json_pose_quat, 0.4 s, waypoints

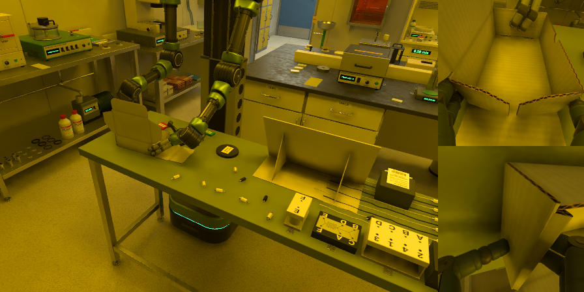R 518 -186 876, 34 38 -86, -30 91 28, 4, tips 0 -10 125, 12 13 128, -12 11 129. L 487 13 887, 13 -84 -52, -99 -14 -2, 126, tips 0 82 141, 12 -71 146, -12 -69 148. Base. Camera 1390 814 1608, -75 -41 -52, -50 87 4
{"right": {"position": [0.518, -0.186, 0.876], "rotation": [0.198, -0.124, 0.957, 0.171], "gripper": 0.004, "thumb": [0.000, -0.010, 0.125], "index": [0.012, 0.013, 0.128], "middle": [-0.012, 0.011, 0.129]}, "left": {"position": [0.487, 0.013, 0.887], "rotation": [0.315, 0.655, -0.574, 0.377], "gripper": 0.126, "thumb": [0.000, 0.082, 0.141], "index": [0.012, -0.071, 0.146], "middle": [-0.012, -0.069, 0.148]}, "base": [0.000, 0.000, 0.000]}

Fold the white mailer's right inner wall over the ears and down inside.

{"right": {"position": [0.518, -0.186, 0.877], "gripper": 0.000, "thumb": [0.000, 0.002, 0.119], "index": [0.012, 0.005, 0.124], "middle": [-0.012, -0.002, 0.122]}, "left": {"position": [0.489, 0.013, 0.886], "rotation": [0.312, 0.659, -0.571, 0.378], "gripper": 0.121, "thumb": [0.000, 0.063, 0.148], "index": [0.012, -0.056, 0.150], "middle": [-0.012, -0.058, 0.151]}, "base": [0.000, 0.000, -0.001]}
